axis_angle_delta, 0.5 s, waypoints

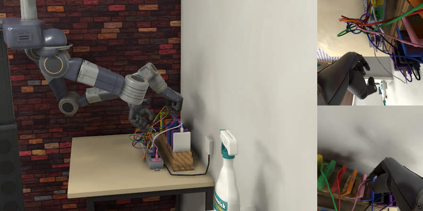R 626 -82 195, 6 7 -100, 92 -39 3, 0, tips 14 39 125, 16 52 126, 7 45 63, -10 43 56, -22 42 51. L 482 -145 189, 25 -97 -1, 38 9 92, 10, tips 17 -29 106, 17 -65 108, 6 -43 74, -10 -41 65, -22 -39 59. Base. Camera -204 -1754 739, 40 88 -26, 91 -41 -1

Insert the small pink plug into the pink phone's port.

right position: -0.1 -0.2 -1.0; rotation: -0.50 0.85 -0.18 0.5; gripper: 0.0; thumb: 0.3 1.4 -0.4; index: 0.2 -1.4 -0.5; middle: 0.0 -0.1 0.1; ring: 0.0 0.0 0.0; little: 0.1 -0.2 0.1
left position: 0.1 -0.1 0.0; rotation: 0.15 -0.91 -0.40 0.5; gripper: 1.0; thumb: 0.0 0.0 0.0; index: 0.0 0.0 0.0; middle: 0.0 0.0 0.0; ring: 0.0 0.0 0.0; little: 0.0 0.0 0.0
base: 0.0 0.0 0.0
